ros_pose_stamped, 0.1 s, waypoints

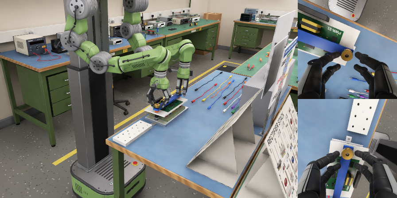R 427 -43 904, 0 0 -100, -97 -24 0, 36, tips 18 -26 147, 18 26 147, -18 26 147, -18 -26 147. L 448 167 903, 0 0 -100, -34 94 0, 35, tips 19 26 146, 18 -26 146, -18 -25 146, -18 25 146. Base. Camera 1042 -1012 1472, -52 74 -43, 81 58 3
right_pose: {position: {x: 0.4273, y: -0.0428, z: 0.9036}, orientation: {x: 0.789, y: -0.615, z: -0.001, w: 0.002}}
right_gripper: {position: 0.0365}
right_thumb: {thumb_x: 0.0181, thumb_y: -0.0263, thumb_z: 0.1468}
right_index: {index_x: 0.0184, index_y: 0.0261, index_z: 0.1468}
right_middle: {middle_x: -0.0184, middle_y: 0.0259, middle_z: 0.1467}
right_ring: {ring_x: -0.0184, ring_y: -0.0258, ring_z: 0.1466}
left_pose: {position: {x: 0.4477, y: 0.1671, z: 0.9031}, orientation: {x: 0.175, y: -0.985, z: 0.001, w: 0.002}}
left_gripper: {position: 0.0354}
left_thumb: {thumb_x: 0.0187, thumb_y: 0.0257, thumb_z: 0.1462}
left_index: {index_x: 0.0184, index_y: -0.0257, index_z: 0.1464}
left_middle: {middle_x: -0.0184, middle_y: -0.0254, middle_z: 0.1464}
left_ring: {ring_x: -0.0184, ring_y: 0.0254, ring_z: 0.1464}
base: {forward: 0.0000, left: 0.0000, turn_left: 0.000}

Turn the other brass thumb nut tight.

right_pose: {position: {x: 0.4169, y: -0.0511, z: 0.9032}, orientation: {x: 0.961, y: -0.277, z: -0.002, w: 0.000}}
right_gripper: {position: 0.0371}
right_thumb: {thumb_x: 0.0191, thumb_y: -0.0257, thumb_z: 0.1468}
right_index: {index_x: 0.0184, index_y: 0.0260, index_z: 0.1468}
right_middle: {middle_x: -0.0184, middle_y: 0.0255, middle_z: 0.1468}
right_ring: {ring_x: -0.0184, ring_y: -0.0246, ring_z: 0.1461}
left_pose: {position: {x: 0.4390, y: 0.1768, z: 0.9025}, orientation: {x: 0.530, y: -0.848, z: 0.002, w: 0.001}}
left_gripper: {position: 0.0358}
left_thumb: {thumb_x: 0.0187, thumb_y: 0.0272, thumb_z: 0.1466}
left_index: {index_x: 0.0184, index_y: -0.0266, index_z: 0.1472}
left_middle: {middle_x: -0.0184, middle_y: -0.0249, middle_z: 0.1459}
left_ring: {ring_x: -0.0184, ring_y: 0.0257, ring_z: 0.1465}
base: {forward: -0.0003, left: 0.0000, turn_left: 0.000}
